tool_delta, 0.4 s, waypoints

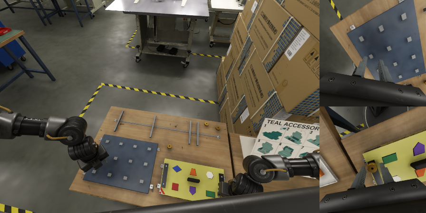R 301 762 80, 0 100 -1, -95 0 30, 40. L -284 706 202, 0 100 0, 76 0 65, 32. Base. Head -6 52. Camera 817, 0 78 62, 100 0 0

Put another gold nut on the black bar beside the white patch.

R423507479500500431500 L501500500500500501500 B500500500 E500500
